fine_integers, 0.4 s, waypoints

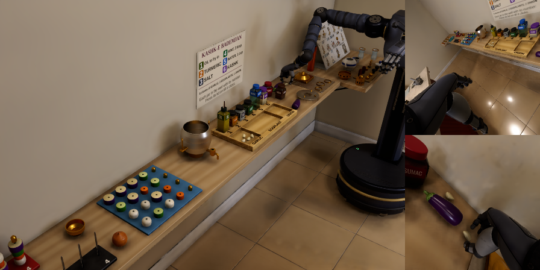R 320 -612 26, -9 -1 -100, 7 -100 0, 19, tips 15 23 124, 15 71 126, 6 43 74, -10 40 66, -22 39 60. L 546 15 367, 0 0 -100, -93 37 0, 96, tips 15 12 123, 21 -106 124, 4 -106 125, -13 -107 122, -28 -104 102. Base. Camera 2626 462 1192, -68 -51 -53, -60 80 1
31960,-61164,2550,31291,1147,-1477,1859,1511,2329,12416,1541,7070,12567,579,4305,7395,-980,4038,6618,-2152,3891,5961,54551,1505,36703,17646,-25985,-50,9600,1503,1198,12309,2111,-10565,12424,400,-10619,12530,-1255,-10691,12154,-2815,-10436,10223,0,0,0

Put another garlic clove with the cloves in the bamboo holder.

31971,-61181,1527,31331,1155,-1333,1745,1516,2522,12417,1531,6816,12562,567,4310,7411,-982,4044,6630,-2133,3888,5962,54537,1502,36699,17677,-25965,-53,9600,1502,1197,12309,2111,-10565,12424,400,-10619,12530,-1256,-10691,12154,-2817,-10436,10223,-13,0,-1
